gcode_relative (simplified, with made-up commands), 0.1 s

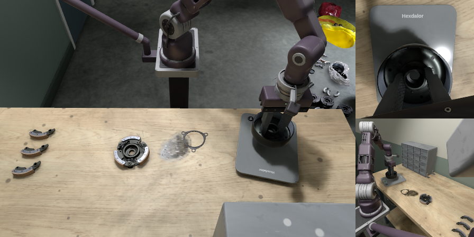R 419 271 78, 0 0 -100, 0 -100 0, 36. Camera 871 22 678, -63 -2 -78, -2 100 -1

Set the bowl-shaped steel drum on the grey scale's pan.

G91 G1 X4.2 Y-1.1 Z-2.7 A0.0 B0.0 C0.0 S24.4
